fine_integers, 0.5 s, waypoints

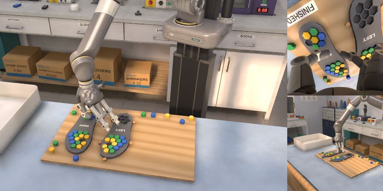R 643 -163 56, 1 10 -99, 11 99 10, 29, tips 0 -27 158, 30 123 159, 0 24 160, -30 124 157. Base. Camera 1385 535 862, -71 -42 -56, -52 86 1
64290,-16263,5644,1678,31279,1607,2859,0,-2746,15844,3034,12278,15878,0,2443,16006,-3034,12416,15713,0,0,0

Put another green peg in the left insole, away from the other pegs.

62502,-28492,5247,8109,30019,1576,2823,0,-2722,15845,3034,12487,15652,0,2483,16073,-3034,12413,15713,9,0,-1
